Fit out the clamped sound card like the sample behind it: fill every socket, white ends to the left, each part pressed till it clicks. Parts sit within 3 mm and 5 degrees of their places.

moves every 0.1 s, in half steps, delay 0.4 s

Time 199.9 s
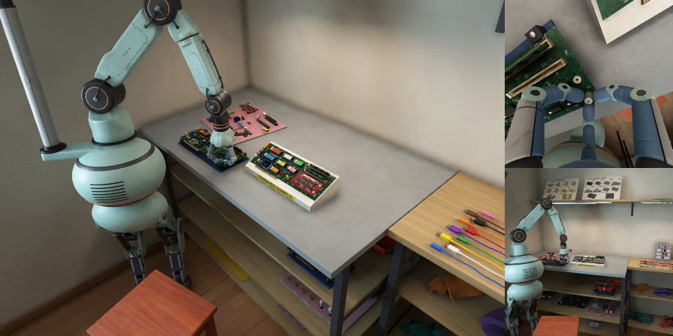C534 R464693551500600500465500406020t500481631i515508631m485509631e427553564

R518488583500464500500
R522498614500448500500
R526502632502440501500
R527500638502438501500
R526500642502436501500
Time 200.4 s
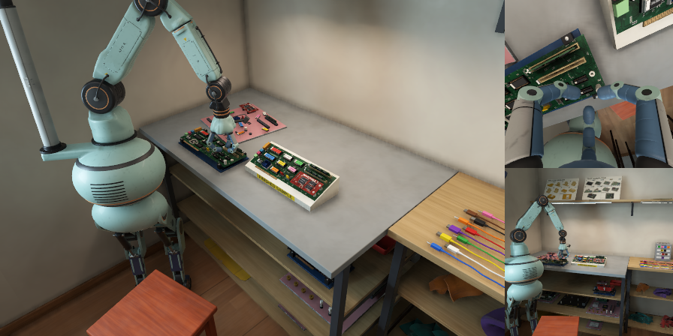C534 R466683559500600500477500403029t500478633i519511632m481511632e419547568

R527502638503438500500
R525504624503446500500
R519506599503456500500
R512506561503472500500
R507506528501488498500
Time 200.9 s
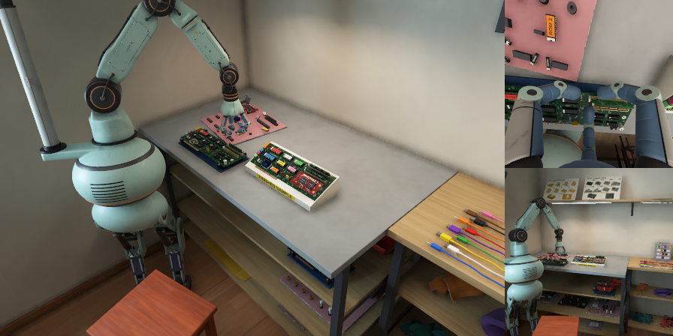C534 R473683595500600499533499406029t500478633i519511632m480511632e419551586

R503504510501496498500
R500502503502498501500
hold
R500500500500500500500
hold
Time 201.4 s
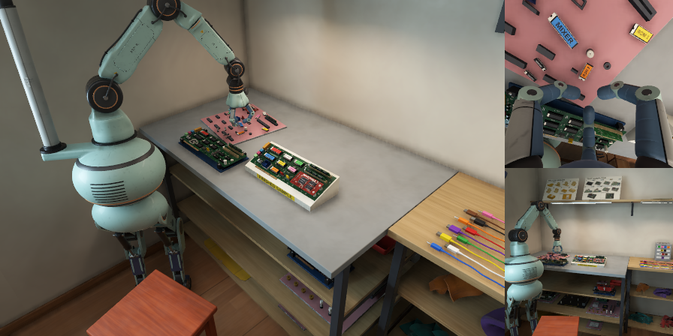C534 R476684614500600500558499419029t500478633i519511632m480511632e420557597

hold
R502512504
R504524508
R506534512
R506540512
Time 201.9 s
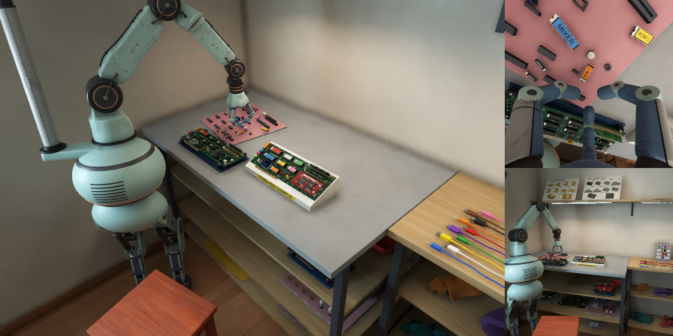C534 R476684615500600500559500419029t500478633i519511632m480511632e420557597

R504542511
R502538507501502498500
R502528504
R500520500500500500500
R500512500
